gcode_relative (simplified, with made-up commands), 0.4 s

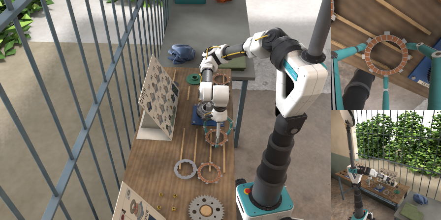R 300 -107 31, 0 0 -100, -31 -95 0, 112, tips 0 -61 199, 55 31 200, -54 31 200. Base. Camera 683 931 1257, -9 -72 -68, -98 17 -5

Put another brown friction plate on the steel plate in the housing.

G91 G1 X-2.8 Y-72.1 Z50.1 A0.0 B0.0 C6.9 S109.5
